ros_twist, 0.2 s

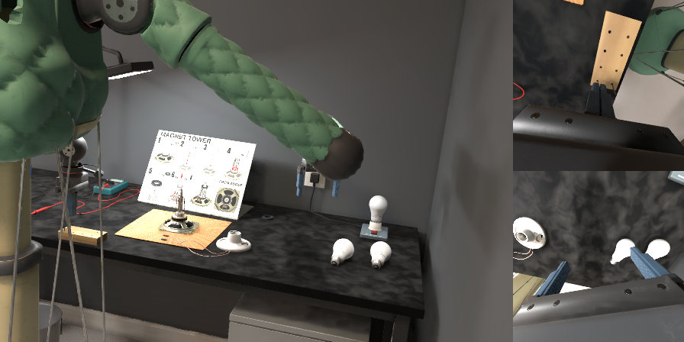R 672 -610 200, 0 0 -100, 47 -88 0, 110. L 472 136 78, 0 0 -100, -100 2 0, 1. Base. Camera -1024 -777 659, 95 21 -23, 23 -97 8

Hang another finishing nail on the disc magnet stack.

right_twist: {linear: {x: 0.000, y: 0.000, z: 0.000}, angular: {x: 0.00, y: 0.00, z: 0.00}}
right_gripper: {position: 0.110}
left_twist: {linear: {x: 0.032, y: -0.060, z: 0.139}, angular: {x: 0.00, y: 0.00, z: 0.00}}
left_gripper: {position: 0.000}
cmd_vel: {linear: {x: 0.000, y: 0.000}, angular: {z: 0.00}}
